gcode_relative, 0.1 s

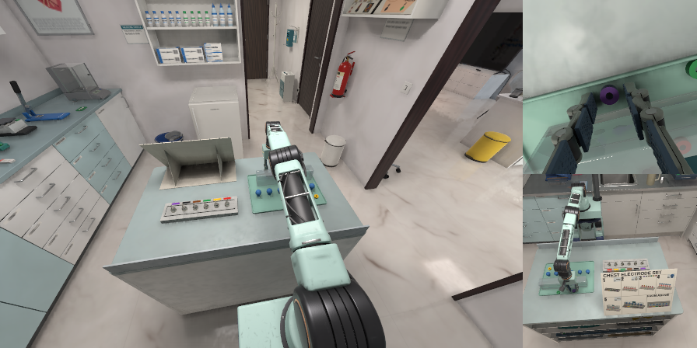R 730 -50 891, 0 -1 -100, 0 -100 1, 37. Base. Camera 2 122 1572, 72 -11 -68, -16 -99 0

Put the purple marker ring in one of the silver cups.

G91 G1 X-0.8 Y0.2 Z-0.8
